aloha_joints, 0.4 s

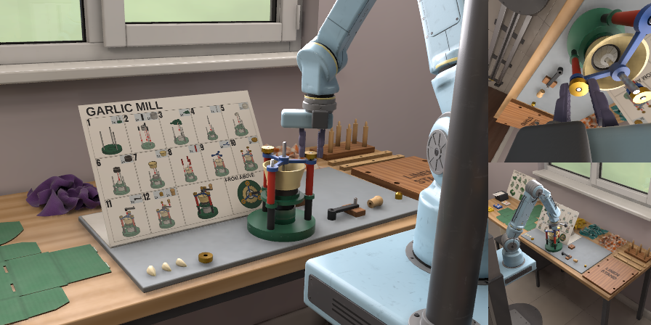R joints 24 25 25 128 -30 36 -137, 445 -19 947, 0 0 -100, 58 81 0, 25. Torso joints 532. Base. Camera -412 693 1252, 81 -50 -29, -52 -85 1
[0.412, 0.433, 0.445, 2.229, -0.515, 0.634, -2.385, 0.35, 0.532, 0.000, 0.000, 0.000]

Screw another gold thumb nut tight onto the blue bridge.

[0.220, 0.399, 0.235, 2.248, -0.331, 0.593, -1.676, 0.30, 0.532, 0.000, 0.000, 0.000]
